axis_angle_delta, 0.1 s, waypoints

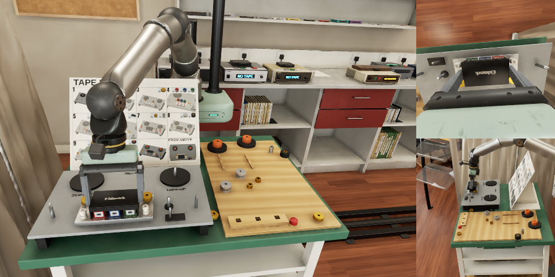R 716 -220 96, 17 0 -98, 0 -100 0, 103. Base. Camera 1234 -108 509, -88 17 -45, 16 99 5

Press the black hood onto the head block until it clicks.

position: 0.0 0.0 0.0; rotation: -0.91 0.40 0.06 0.4; gripper: 11.0
base: 0.0 0.0 0.0
